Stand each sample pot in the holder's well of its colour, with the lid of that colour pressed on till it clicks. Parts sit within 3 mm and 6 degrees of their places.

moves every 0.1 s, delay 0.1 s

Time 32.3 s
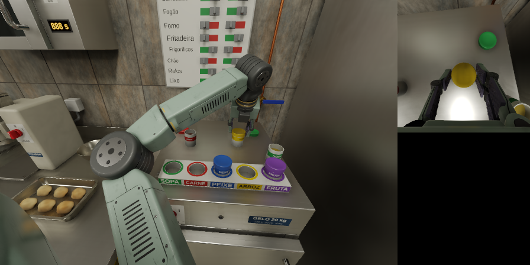C530 R541567376509590543598500479052e462550312

R500502500
R500488494
R499474485
R498469470499499500500
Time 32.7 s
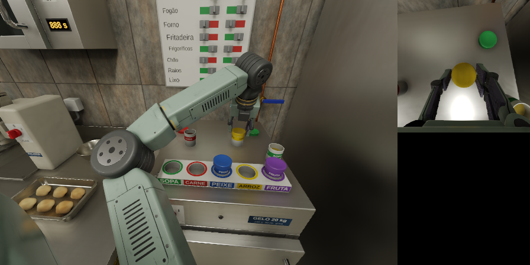C530 R540566375509591541598500479051e463549311

R496476457500497500500
R495488450500496500500
R495494447500496500500e486494484
R495498445499496500500e488501490
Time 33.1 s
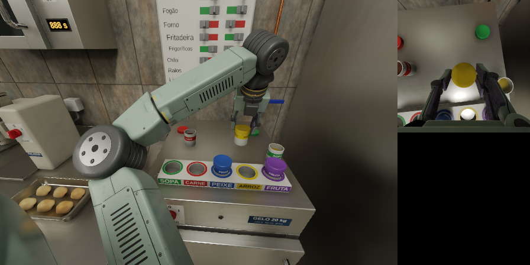C530 R539556360508591541598500481051e460543305

R496499447499496500500e491502493
R496500452499496500500e493503496
R496501458499497500500e496502497
R497502470e497501498
